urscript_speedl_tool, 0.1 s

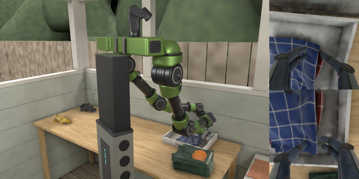R 447 802 1529, 0 98 18, 80 11 -59, 34, tips 0 -26 146, 12 25 147, -12 25 147. L 528 804 1638, 0 98 18, 80 11 -59, 34, tips 0 26 146, 12 -25 147, -12 -25 147. Base. Camera 1659, -1 25 97, 100 2 0

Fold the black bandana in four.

speedl(in_tool([0.010, 0.024, -0.079, -0.30, -0.03, 0.01]), a=5) # right
rq_move(186) # right
set_thumb([0.000, 0.000, 0.000]) # right
set_index([0.000, 0.000, 0.000]) # right
set_middle([0.000, 0.000, 0.000]) # right
speedl(in_tool([0.008, 0.019, -0.088, -0.32, 0.05, -0.01]), a=5) # left
rq_move(187) # left
set_thumb([0.000, 0.000, 0.000]) # left
set_index([0.000, 0.000, 0.000]) # left
set_middle([0.000, 0.000, 0.000]) # left
set_base([0.000, 0.000, 0.00])
